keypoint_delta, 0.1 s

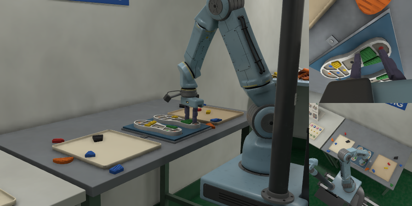R 138 337 1342, 0 100 0, 49 0 -87, 41. Base. Camera 382, 0 20 98, 100 0 0

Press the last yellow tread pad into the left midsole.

R507482517497500498503500502
